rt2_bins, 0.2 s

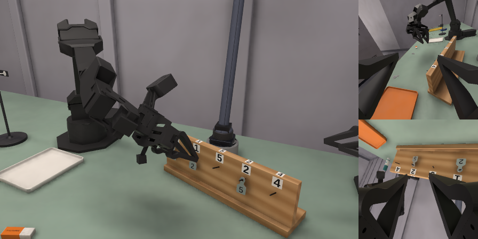R 322 1 159, -47 65 -61, -61 -73 -30, 36. L 290 264 211, 24 -97 -9, -94 -21 -29, 66. Camera 810 168 438, -87 -34 -36, -36 93 0

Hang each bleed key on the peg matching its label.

0 124 138 117 135 105 156 116 128 128 128 128 128 128 0
